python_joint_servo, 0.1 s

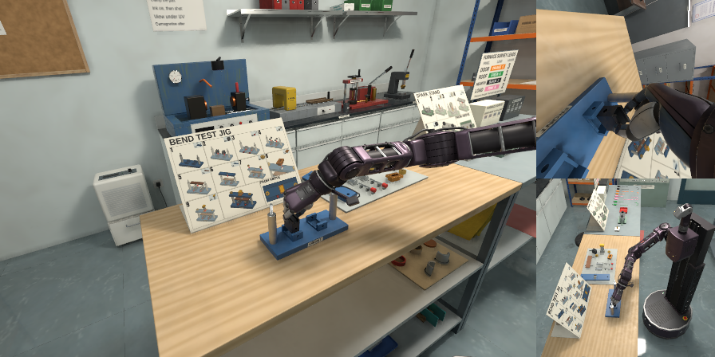R joints 72 -2 -71 54 39 -55 -9, 671 98 81, 43 -29 -85, 54 84 -1, 10, tips 14 24 105, 13 56 105, 5 38 53, -8 36 47, -18 35 43. Torso joints 656. Base. Camera 427 623 472, 46 -78 -43, -87 -48 -6
arm.servo_j([1.264, -0.026, -1.235, 0.944, 0.674, -0.955, -0.163])
arm.gripper.move(0.010)
arm.move_thumb(0.014, 0.024, 0.105)
arm.move_index(0.013, 0.056, 0.105)
arm.move_middle(0.005, 0.038, 0.053)
arm.move_ring(-0.008, 0.036, 0.047)
arm.move_little(-0.018, 0.035, 0.043)
torso.move(0.656)
base.move(0.000, 0.000, 0.000)

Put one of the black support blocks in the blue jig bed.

arm.servo_j([1.261, -0.024, -1.236, 0.958, 0.667, -0.963, -0.153])
arm.gripper.move(0.000)
arm.move_thumb(0.014, 0.038, 0.101)
arm.move_index(0.015, 0.043, 0.101)
arm.move_ring(-0.008, 0.035, 0.048)
arm.move_little(-0.018, 0.034, 0.044)
